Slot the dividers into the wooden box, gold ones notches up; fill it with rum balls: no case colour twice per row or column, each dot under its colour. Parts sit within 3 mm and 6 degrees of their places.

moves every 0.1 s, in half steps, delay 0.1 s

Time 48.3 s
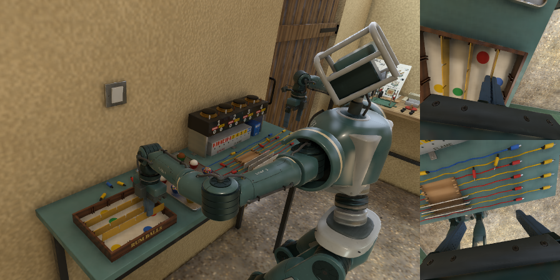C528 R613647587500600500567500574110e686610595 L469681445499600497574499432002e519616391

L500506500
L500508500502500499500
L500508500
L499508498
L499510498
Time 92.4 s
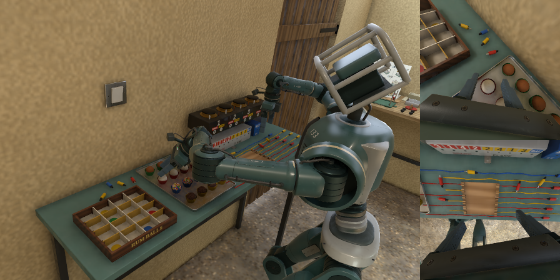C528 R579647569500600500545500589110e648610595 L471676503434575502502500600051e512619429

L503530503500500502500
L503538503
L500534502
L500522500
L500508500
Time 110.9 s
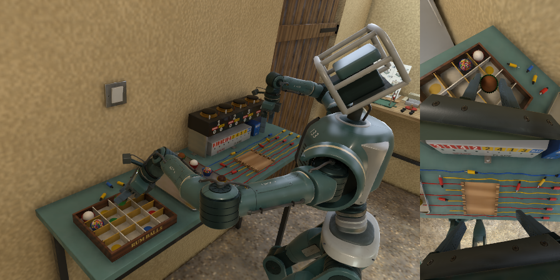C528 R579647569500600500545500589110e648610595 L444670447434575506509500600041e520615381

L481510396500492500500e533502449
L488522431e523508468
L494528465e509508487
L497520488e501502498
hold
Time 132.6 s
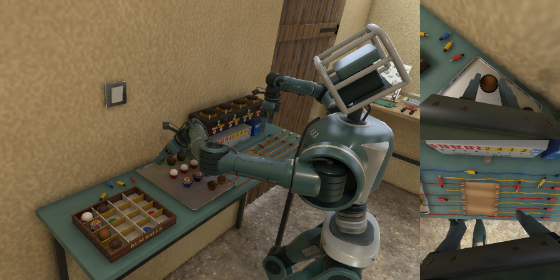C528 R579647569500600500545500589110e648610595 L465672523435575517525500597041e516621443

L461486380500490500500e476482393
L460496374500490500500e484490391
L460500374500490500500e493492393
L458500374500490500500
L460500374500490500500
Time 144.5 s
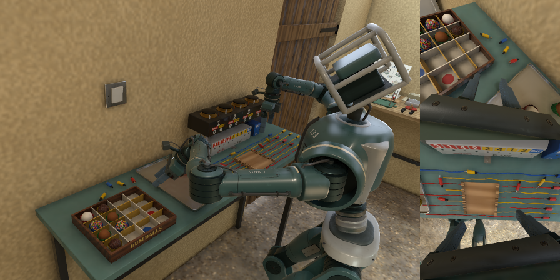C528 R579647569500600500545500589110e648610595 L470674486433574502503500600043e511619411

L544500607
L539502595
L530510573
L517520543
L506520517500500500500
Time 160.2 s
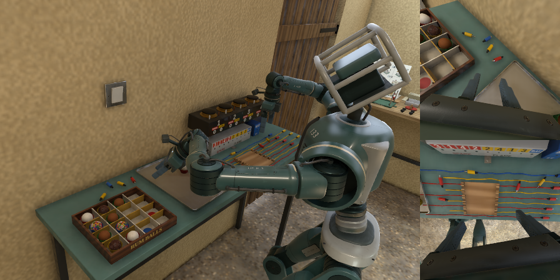C528 R579647569500600500545500589110e648610596 L469674498433574507510500599043e511621418

L582502604
L577500597500504500500
L567502583500506500500e525502578
L544514555e519500555
L524522531e514508532
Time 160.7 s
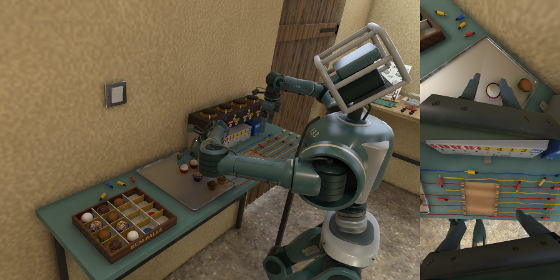C528 R579647569500600500545500589110e648610595 L489674524434574510515500599043e516623443

L509516512
L503504503
hold
hold
hold
L498514500500500500507
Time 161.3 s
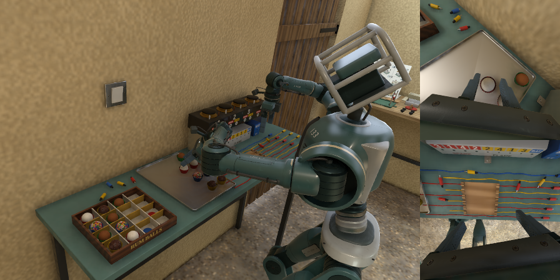C528 R579647569500600500545500589110e648610595 L491677526434574510515500599043e518624447

L498526500
L498532500
L498528500
L500518500
hold
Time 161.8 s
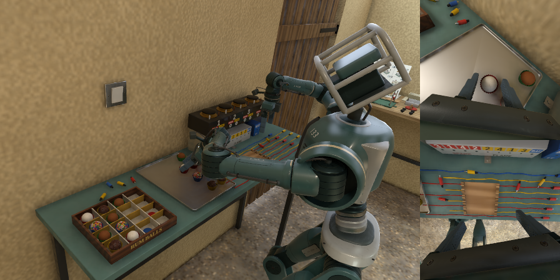C528 R579647569500600500545500589110e648610595 L491683526434574510515500599050e519627447

hold
L500500500500500500497
hold
L500500500500500500496
hold
L500500500500500500497
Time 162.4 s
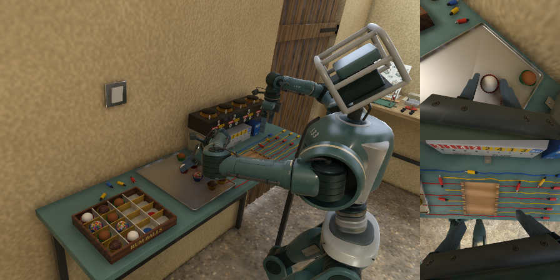C528 R579647569500600500545500589110e648610595 L491684526434574510515500599046e519627447

hold
L500500500500500500497
hold
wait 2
L500498500
L500484500
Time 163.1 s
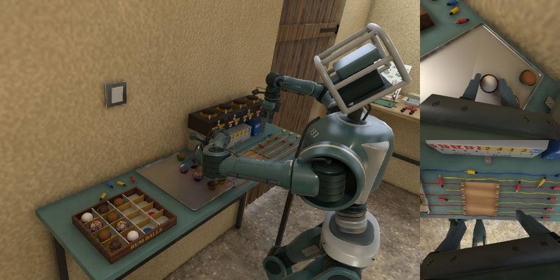C528 R579647569500600500545500589110e648610595 L491684526434574510515500599041e519627447

L500464498
L490446484
L479438462
L461450431500498500500
L446472404500496500500
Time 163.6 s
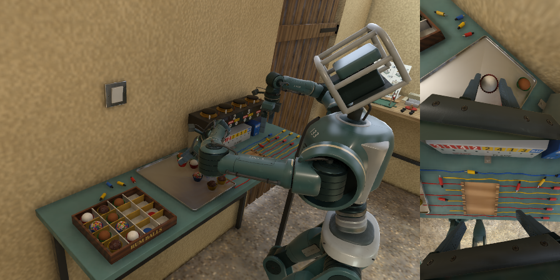C528 R579647569500600500545500589110e648610595 L488672521434574510515500599041e516622443

L437490392500494500500
L437496390500494500500e485490395
L437500390500494500500e492486399
L437500390500494500500
L437500390500494500500
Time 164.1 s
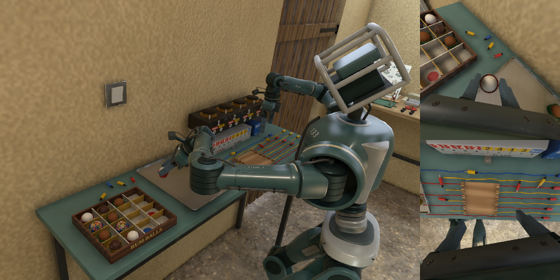C528 R579647569500600500545500589110e648610595 L471670491434574507510500600041e511618416

L439500389
L439500389498496500500
L439500391498494500500
L444506404500494502500
L454514420
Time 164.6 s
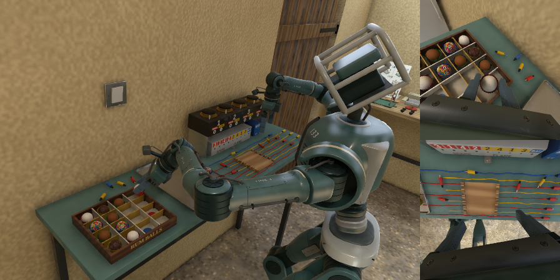C528 R579647569500600500545500589110e648610595 L455670462433574503505500600041e515618392

L471522447500498500500
L486526475
L496520493
hold
hold
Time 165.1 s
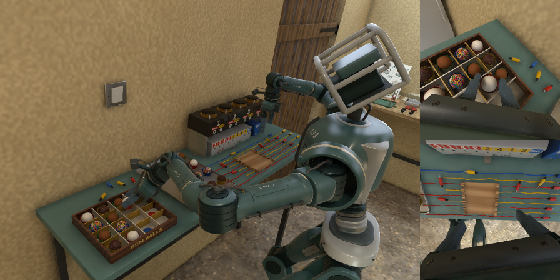C528 R579647569500600500545500589110e648610595 L449675452433574503504500600041e518620384

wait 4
L499498502
hold
hold
hold
L502516501
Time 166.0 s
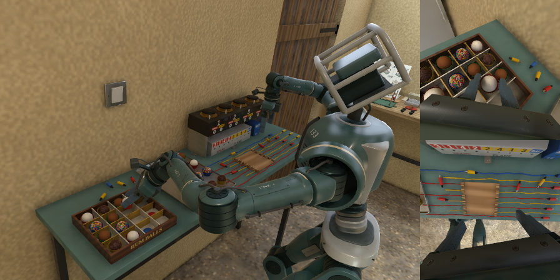C528 R579647569500600500545500589110e648610595 L449675452433574503504500600041e518619384

L503530503e498504507
L501534504
L500528502
L502520500
hold
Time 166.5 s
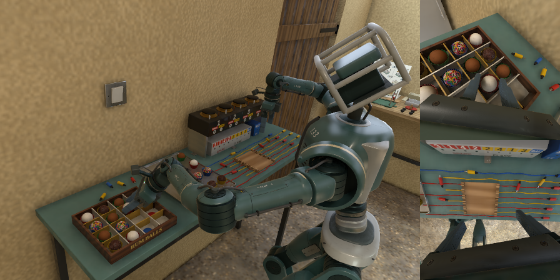C528 R579647569500600500545500589110e648610595 L450682453433574503504500600041e518621386

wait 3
L500498500500498500503
hold
L500490500
L500472500
L519462512
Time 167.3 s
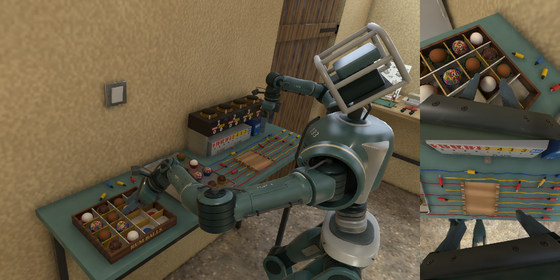C528 R579647569500600500545500589110e648610595 L450681453433574502503500600044e518621386

L554464534
L583476556
L603488570
L612498574
L615502575e480504564
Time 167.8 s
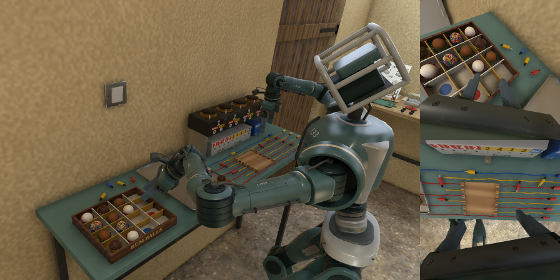C528 R579647569500600500545500589110e648610595 L466674464433574502503500600044e516620390

L615502575
L615502575
L615502575
L615502575
L610502572e507516614
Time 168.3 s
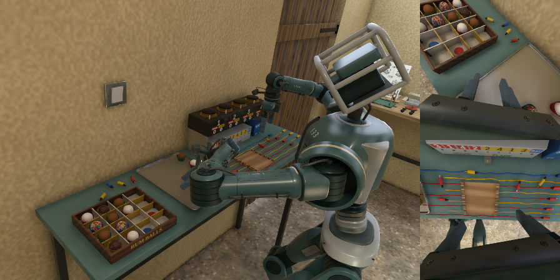C528 R579647569500600500545500589110e648610595 L497674484433574502503500600044e512623412

L601502568e510488611
L578508551e515470595
L547518532e513474563
L520522514e507486529
L505514505500502498500e502492510
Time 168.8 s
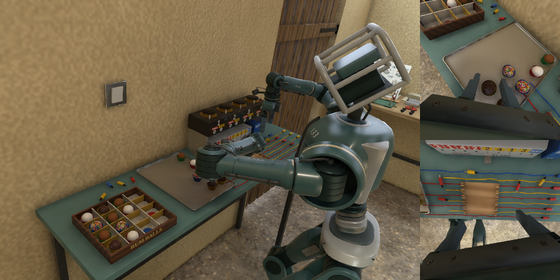C528 R579647569500600500545500589110e648610595 L520675500433574502503500600044e515620438

hold
hold
hold
hold
L500512502500500500507
L500524502
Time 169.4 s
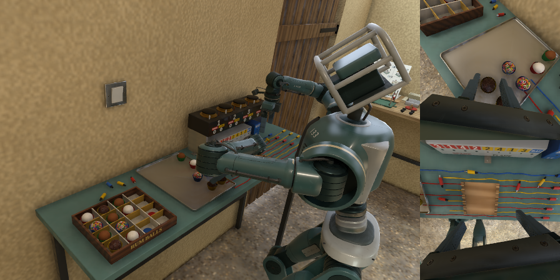C528 R579647569500600500545500589110e648610595 L520677500433574502504500600044e515619439

L500528502
L498526500
L498516500
hold
hold
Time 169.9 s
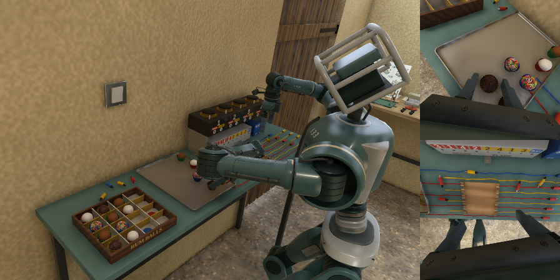C528 R579647569500600500545500589110e648610595 L520683500433574502504500600051e515623440

L502500500500500500497
hold
hold
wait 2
L500500500500500500497
hold
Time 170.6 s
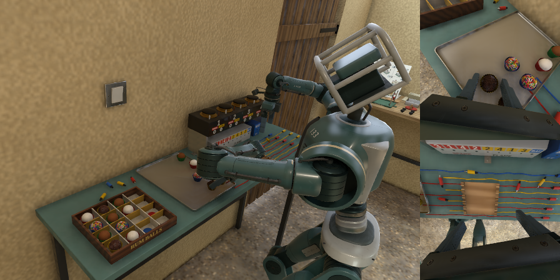C528 R579647569500600500545500589110e648610595 L521683500433574502504500600045e515623440

L500500500500500500497
hold
L500500500500500500497
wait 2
L500496500
L500484500
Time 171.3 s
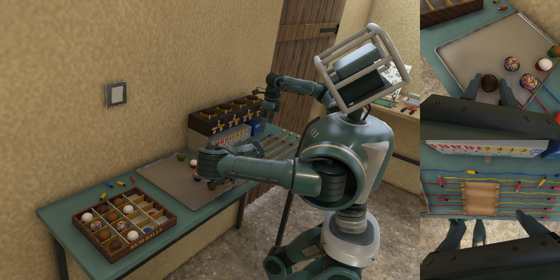C528 R579647569500600500545500589110e648610595 L521683500433574502504500600040e515623440

L498466499
L485448489e492450485
Re500500500 L469438473e487432462
L444452448e482442426
L423474426500500500500
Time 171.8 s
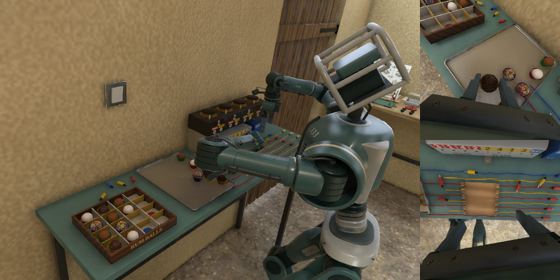C528 R579647569500600500545500589110e648610596 L516672497433574503504500600040e514613436

L410490417
L408498415
L408500415
L408500415e517506383
L408498415e524510394
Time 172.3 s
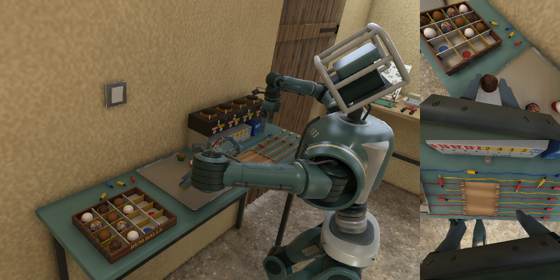C528 R579647569500600500545500589110e648610595 L492670474433575502504500600040e512608405

L408498415e529500407
L408500415
L410502417
L421504426
L434510440
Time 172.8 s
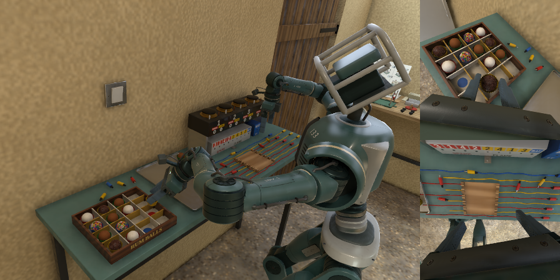C528 R579647569500600500545500589110e648610596 L467670451433575502504500600040e520609381

L458522461
L479528480
L492518494
hold
hold
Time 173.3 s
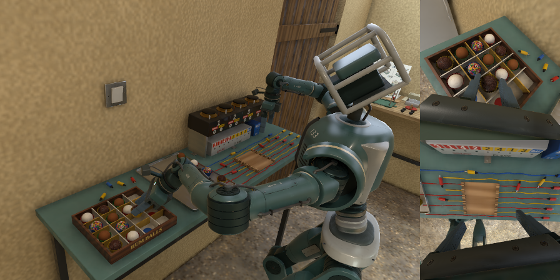C528 R579647569500600500545500589110e648610596 L459675444433574502504500600040e523612375

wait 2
L500516502
L503532503
L502536501
L500530500502498501500
L500518500
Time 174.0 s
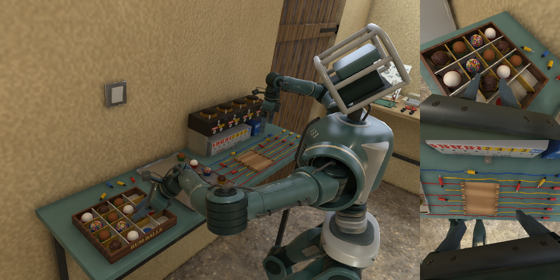C528 R579647569500600500545500589110e648610595 L460681444433574502504500600040e522614377

L500506500500500500500
hold
hold
hold
L500500500500500500503
hold
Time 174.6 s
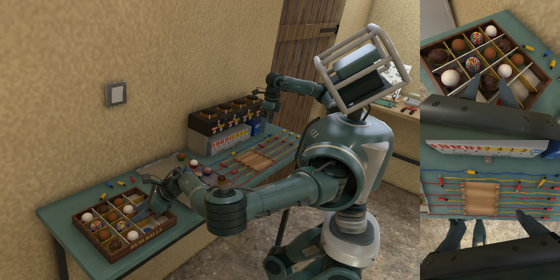C528 R579647569500600500545500589110e648610595 L460682444433574502503500600040e522615377

L500490500
L502472500
L514462517e498480507
L534462549
L553474582
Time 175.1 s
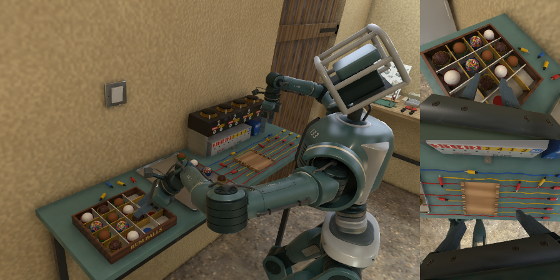C528 R579647569500600500545500589110e648610595 L462676447433574502503499600043e522613377

L568488603
L574498612
L576502613
L576502613e475500619
L576502613500502498500
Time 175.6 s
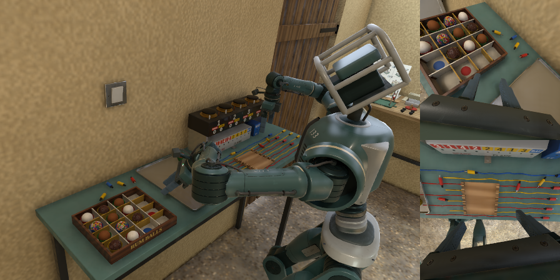C528 R579647569500600500545500589110e648610595 L480674475433574502503500600043e513612398

L575498614
L576500613
L573502608
L567502599
L551508576
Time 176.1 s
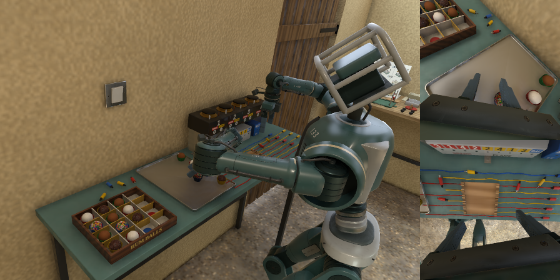C528 R579647569500600500545500589110e648610596 L500674505433574502504500600043e513614431

L532520546
L513520520
L503512505
hold
hold
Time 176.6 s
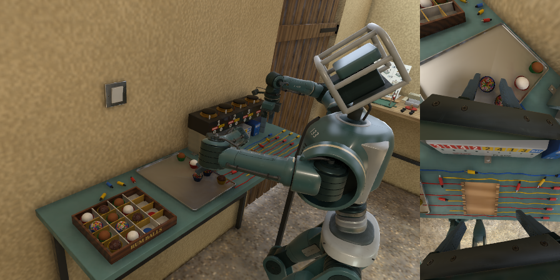C528 R579647569500600500545500589110e648610596 L506677514433574503504500600043e517618444

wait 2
L498510499500500500507
L498524499
L498530499
L500528500
L500518500
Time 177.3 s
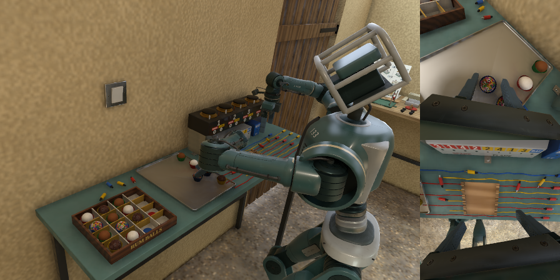C528 R579647569500600500545500589110e648610595 L505681513433574503504500600050e517620444

hold
hold
hold
L500500498500500500497
L500500498500500500496
L500500500
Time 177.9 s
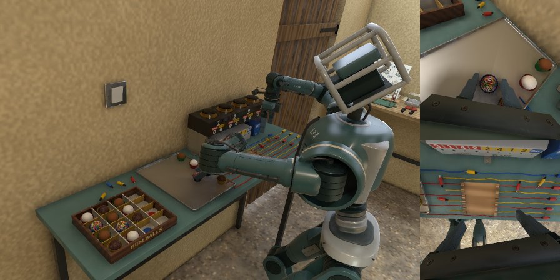C528 R579647569500600500545500589110e648610595 L505683513433574503504500600046e517621444

L500500502500500500497
hold
L500500500500500500497
hold
L500500500500500500497
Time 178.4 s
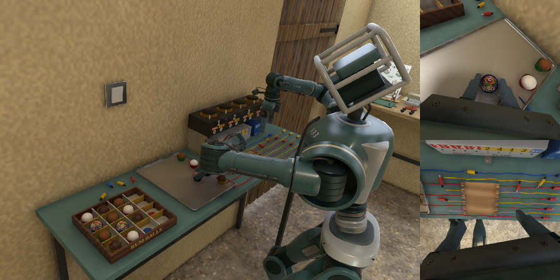C528 R579647569500600500545500589110e648610595 L505683513433574503504500600040e517621444

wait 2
L500490500500500500496
L500474500500500500509
L495454489e493468487
L487438470
L474442442
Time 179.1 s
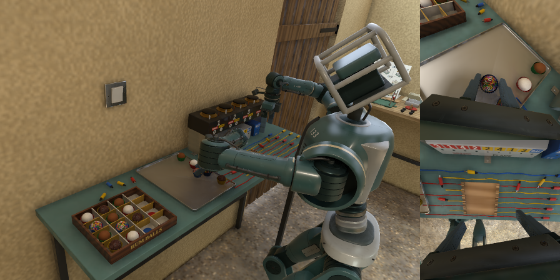C528 R579647569500600500545500589110e648610595 L505676512433574503504500600040e516618443

L458464411
L447486391
L443496384
L445500384e500486372
L446498385
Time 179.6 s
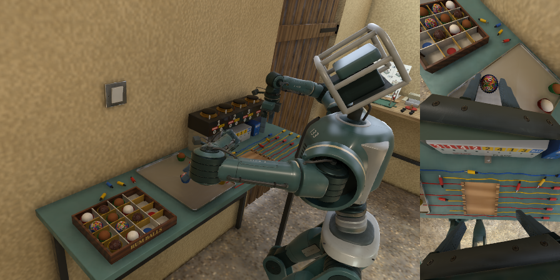C528 R579647569500600500545500589110e648610595 L493670486433575503504499600040e511611417

L446500385
L443500384
L443500384
L445500384e552500391
L449502391499498502500e553500405
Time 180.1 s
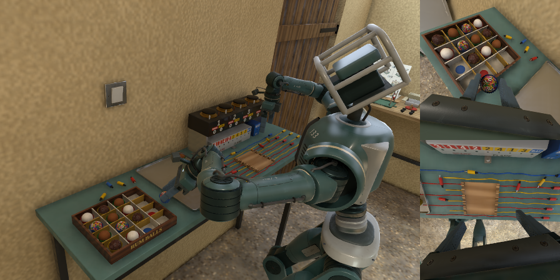C528 R579647569500600500545500589110e648610595 L478670455434575503504500600040e518610383

L454506404e550506424
L466516428e537512448
L480526460500500500500e520510473
L492526483e506504492
hold
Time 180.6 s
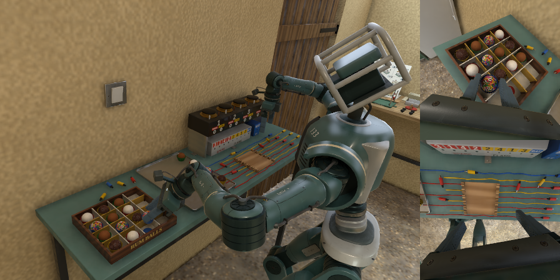C528 R579647569500600500545500589110e648610596 L469674435433574502504500600040e530612366

L500502500
hold
hold
hold
L500516502
L500530502
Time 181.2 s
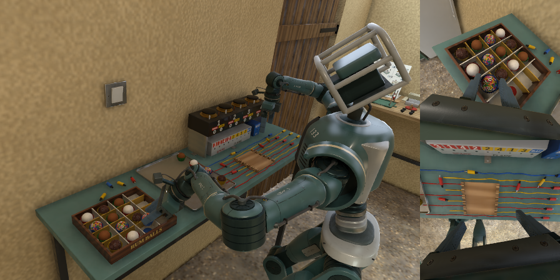C528 R579647569500600500545500589110e648610595 L469675435433574502503500600040e530612366

L500534502
L500528500
L500518500
hold
hold
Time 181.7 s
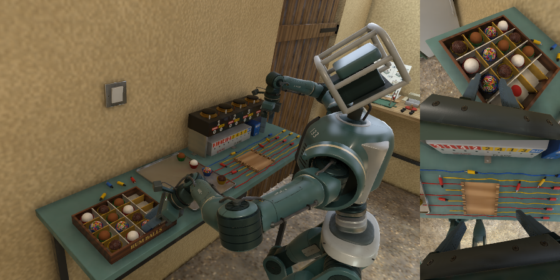C528 R579647569500600500545500589110e648610595 L469682436433574502504500600040e528614367

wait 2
L500500500500500500510
L500500500500500500503
L502490500
L502472500
L511462520
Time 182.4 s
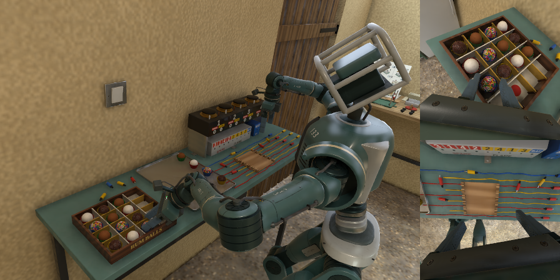C528 R579647569500600500545500589110e648610595 L469680436433574502504500600043e528614367

L530464555500504500500
L546476590500506500500
L558488612500508500500e448488582
L564498620500510500500
L564500622500510500500
